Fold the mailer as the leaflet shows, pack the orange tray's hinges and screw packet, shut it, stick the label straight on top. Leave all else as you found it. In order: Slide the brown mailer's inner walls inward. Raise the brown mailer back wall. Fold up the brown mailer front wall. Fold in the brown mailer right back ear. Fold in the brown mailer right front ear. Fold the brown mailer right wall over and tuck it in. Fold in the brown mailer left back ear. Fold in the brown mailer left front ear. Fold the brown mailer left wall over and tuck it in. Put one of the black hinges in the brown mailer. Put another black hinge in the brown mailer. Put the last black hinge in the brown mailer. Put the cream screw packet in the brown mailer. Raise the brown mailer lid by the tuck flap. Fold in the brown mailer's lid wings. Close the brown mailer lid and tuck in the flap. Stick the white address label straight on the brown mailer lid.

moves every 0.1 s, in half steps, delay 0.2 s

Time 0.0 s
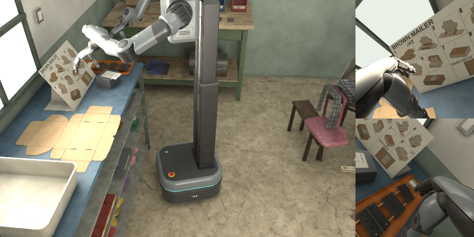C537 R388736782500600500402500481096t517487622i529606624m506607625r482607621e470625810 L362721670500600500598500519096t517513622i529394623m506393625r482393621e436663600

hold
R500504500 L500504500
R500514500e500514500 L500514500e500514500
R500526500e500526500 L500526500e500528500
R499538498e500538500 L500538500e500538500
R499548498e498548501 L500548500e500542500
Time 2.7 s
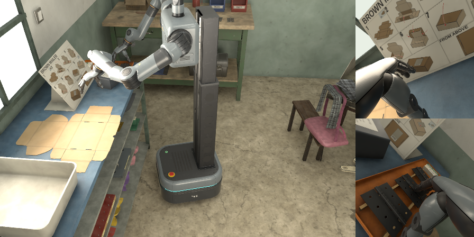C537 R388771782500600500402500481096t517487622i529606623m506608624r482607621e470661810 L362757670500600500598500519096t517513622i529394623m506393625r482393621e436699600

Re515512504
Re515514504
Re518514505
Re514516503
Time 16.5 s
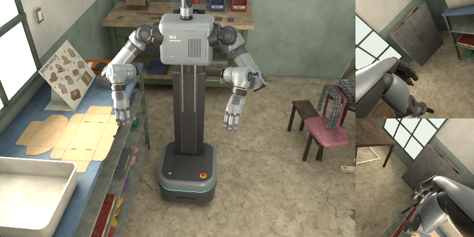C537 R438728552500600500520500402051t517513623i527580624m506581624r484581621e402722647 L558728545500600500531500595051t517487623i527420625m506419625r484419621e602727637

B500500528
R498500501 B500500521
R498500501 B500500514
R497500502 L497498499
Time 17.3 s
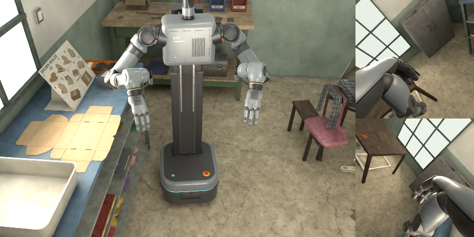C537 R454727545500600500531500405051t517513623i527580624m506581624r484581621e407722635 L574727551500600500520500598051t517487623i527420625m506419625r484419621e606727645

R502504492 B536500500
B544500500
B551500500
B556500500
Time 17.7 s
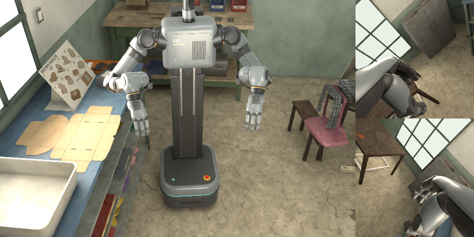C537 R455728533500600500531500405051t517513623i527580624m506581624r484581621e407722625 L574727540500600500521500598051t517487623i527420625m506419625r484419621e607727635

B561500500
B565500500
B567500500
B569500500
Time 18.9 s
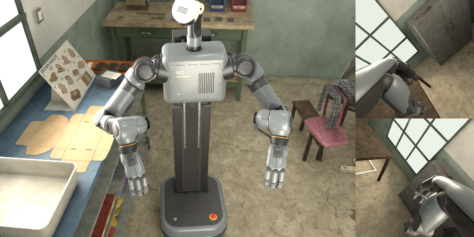C537 R459728451500600500531500405051t517513623i527580624m506581624r484581621e412722543 L579728458500600500521500598051t517487623i527419625m506419625r484419621e611727553

B528500500
B519500500
B510500500
hold
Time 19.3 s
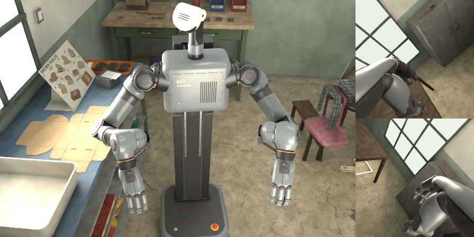C537 R460728434500600500531500405051t517513623i527580624m506581624r484581621e413722527 L580728441500600500521500598051t517487623i527419625m506419625r484419621e612727537

hold
hold
hold
hold
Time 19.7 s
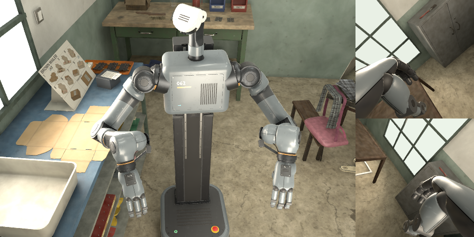C537 R460728433500600500531500405051t517513623i527580624m506581624r484581621e413722524 L580728439500600500521500598051t517487623i527419625m506419625r484419621e612727534

hold
hold
hold
B500500499
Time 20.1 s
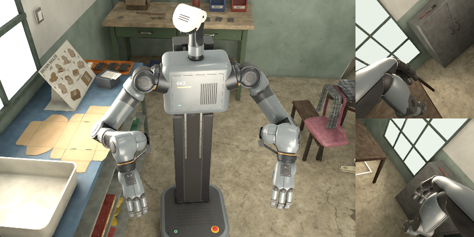C537 R460728432500600500531500405051t517513623i527580624m506581624r484581621e413722524 L580728439500600500521500598051t517487623i527419625m506419625r484419621e612727534

B500500494
B500500487
B500500479
B500500473
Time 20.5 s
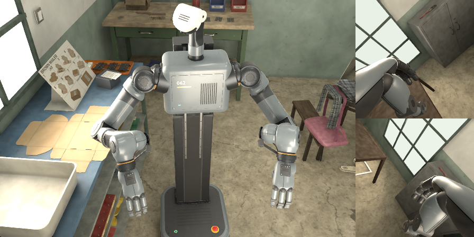C537 R459728433500600500530500405051t517513623i527580624m506581624r484581621e412722526 L579728439500600500522500598051t517487623i527419625m506419625r484419621e611727533

R497500502 B500500467
L497500499 B500500462
B500500456
B500500451
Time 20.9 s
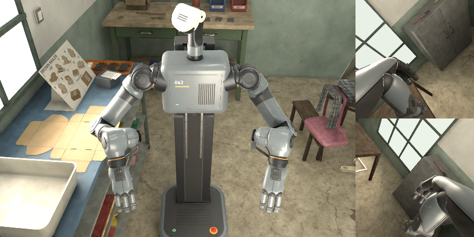C537 R448728437500600500523500403051t517513623i527580624m506581624r484581621e409722533 L568728434500600500529500596051t517487623i527419625m506419625r484419621e608727526

R498500501 B500500446
L498498501 B500500441
B500500436
R498500501 L498500501 B500500432
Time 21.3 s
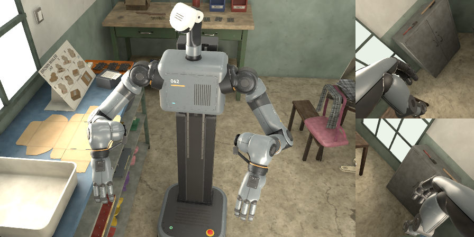C537 R429728449500600500509500400051t517513623i527580624m506581624r484581621e404722549 L547728427500600500543500590051t517487623i527419625m506419625r484419621e600727513

B500500428
B500500425
L498498501 B500500422
B500500420
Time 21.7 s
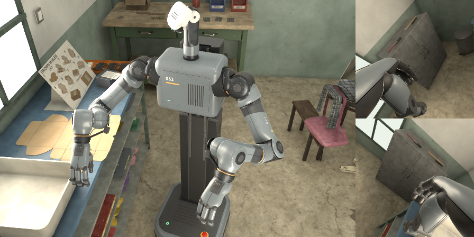C537 R404728469500600500488500401051t517513623i527580624m506581624r484581621e401722572 L516728424500600500560500580051t517487623i527419625m506419625r484419621e585727496

B500500418
L500500500 B500500416
B500500416
B500500415
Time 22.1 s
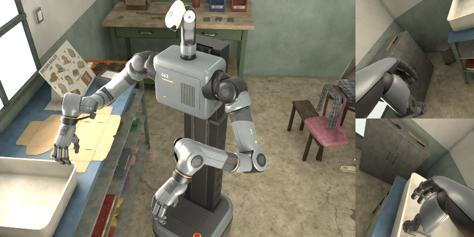C537 R382728498500600500464500407051t517513623i527580624m506581624r484581621e403722599 L479728428500600500578500563051t517487623i527419625m506419625r484419621e564727481

B500500416
R501498502 B500500416
B500500418
B500500420
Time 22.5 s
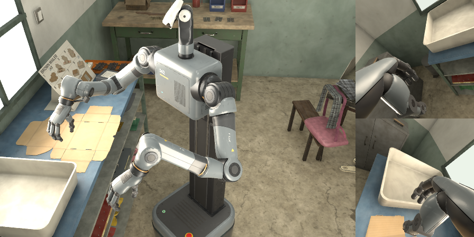C537 R365728539500600500439500421051t517513623i527580624m506581624r484581621e417722633 L438728443500600500592500538051t517487623i527419625m506419625r484419621e532727469

R500500500 B500500423
B500500425
B500500428
B500500432
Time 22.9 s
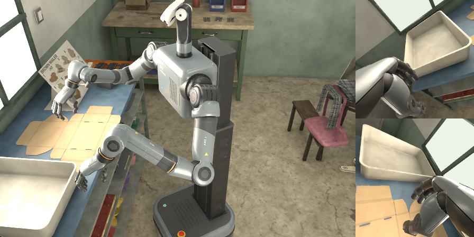C537 R361728571500600500424500435051t517513623i527580624m506581624r484581621e429722649 L412728462500600500598500518051t517487623i527419625m506419625r484419621e512727468

B500500437
L502500499 B500500442
B500500447
R501500497 B500500452
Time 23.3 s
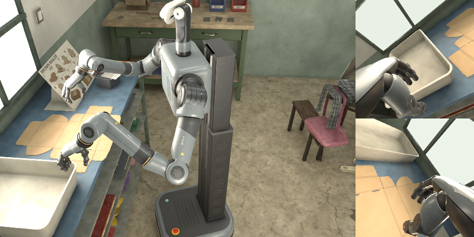C537 R364728603500600500412500453051t517513623i527580624m506581624r484581621e446722665 L391728486500600500600500497051t517487623i527419625m506419625r484419621e490727470

B500500457
L502500499 B500500463
B500500469
L501500497 B500500476
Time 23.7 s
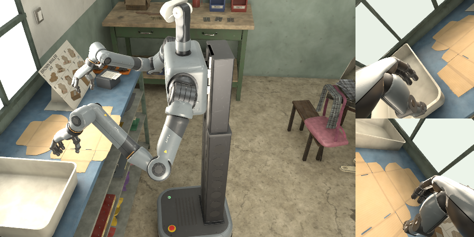C537 R370728625500600500406500467051t517513623i527580624m506581624r484581621e460722674 L379728506500600500598500481051t517487623i527419625m506419625r484419621e474727475

R501498497 B500500482
R499498496 L502500496 B500500489
B500500495
hold
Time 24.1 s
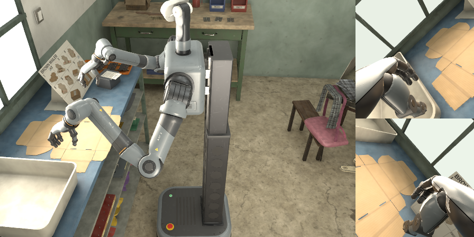C537 R374728636500600500403500474051t517513623i527580624m506581624r484581621e468722678 L374728516500600500596500474051t517487623i527419625m506419625r484419621e467727478

R500500500
hold
hold
R484534508501502497500 L477532516499502498500
R468568517501504494500 L452564533498504494500
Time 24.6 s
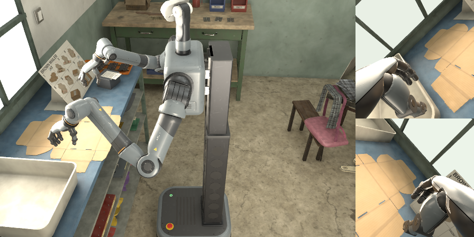C537 R374728637500600500403500475051t517513623i527580624m506581624r484581621e469722678 L373728517500600500596500473051t517487623i527419625m506419625r484419621e466727479

R459584518502506492500 L442578539498504494500
R459584518503506493500 L442578542498504494500
R462580519501504494500 L445576540498506494500
R466578518501504494500 L446574539499506496500
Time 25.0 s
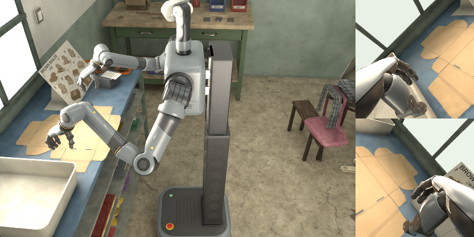C537 R369740640504600500403504478051t517513623i527580624m506581624r484581621e468723677 L366739522504600499596496471051t517487623i527419625m506419625r484419621e461727483

R470574516502504496500 L450574536499504496500
R473570514502504496500 L455574533498504497500
R482564510 L468568524
R492556506 L483560514500502500500
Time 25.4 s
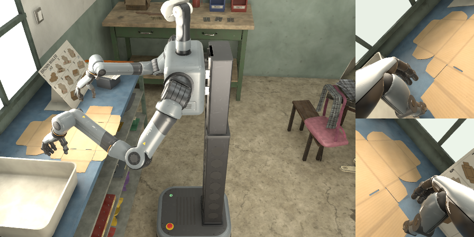C537 R361759644510600502402510481051t517513623i527580624m506581624r484581621e464725672 L353758531509600497594490467051t517487623i527419625m506419625r484419621e451726493

R500550500 L495556506
R502544499 L500550500
R502528499 L502532499
hold
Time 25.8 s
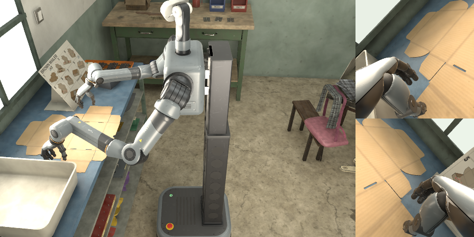C537 R359771645511599502402511482051t517513623i527580624m506581624r484581621e464727670 L349771534510599497593489466051t517487623i527419625m506419625r484419621e451728496

hold
hold
hold
L500500500
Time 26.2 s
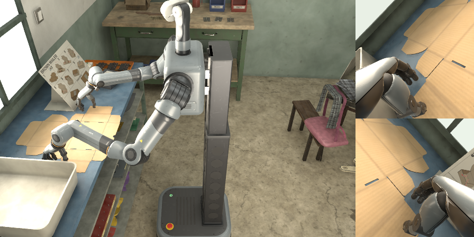C537 R359774645510599502402510482051t517513623i527580624m506581624r484581621e465727669 L349774534510599497593490466051t517487623i527420625m506419625r484419621e451728496

R500504500 L500504500
R500512500 L500512500
R500514500 L500514500
hold
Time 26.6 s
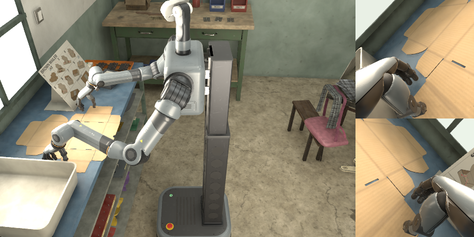C537 R359775645510599502402510482051t517513623i527580624m506581624r484581621e465728669 L349774534510599497593490466051t517487623i527419625m506419625r484419621e451728497

R500502500 L500502500
R500502500 L500502500
R500504500
L500502500
